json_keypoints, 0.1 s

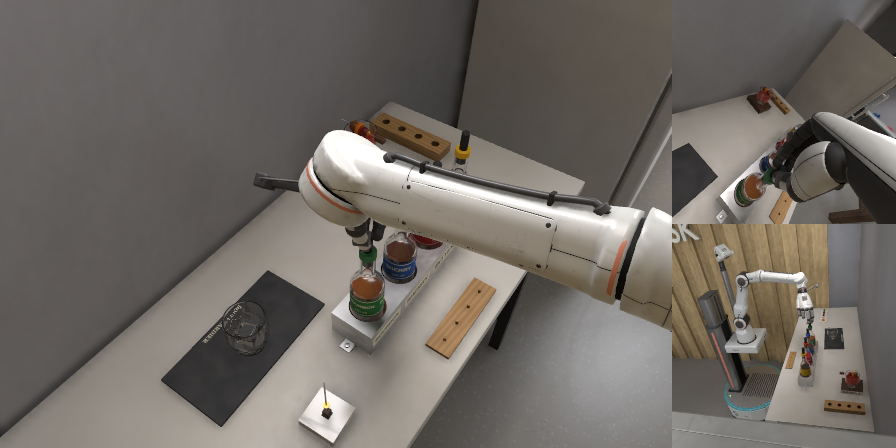R 635 -102 263, 0 -2 -100, 28 -96 2, 4, tips 22 54 176, 33 79 177, 9 79 177, -14 61 80, -31 59 73. Base. Camera 318 362 916, 42 -52 -74, -79 -61 -3
{"arm": {"points": [634.2, -98.8, 382.7, 631.4, -90.1, 262.4, 638.1, -113.0, 263.0], "thumb": [21.6, 54.1, 176.2], "index": [33.4, 79.3, 177.3], "middle": [9.2, 79.4, 177.4], "ring": [-14.1, 61.0, 80.4], "little": [-30.9, 59.0, 72.6]}, "base": [0.0, 0.0, 0.000]}

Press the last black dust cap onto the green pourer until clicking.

{"arm": {"points": [633.7, -97.9, 367.6, 631.0, -90.8, 247.4, 636.6, -110.0, 247.8], "thumb": [23.6, 80.1, 166.2], "index": [31.4, 67.3, 172.3], "middle": [8.2, 66.4, 171.4], "ring": [-15.0, 61.1, 79.9], "little": [-30.2, 58.6, 73.1]}}
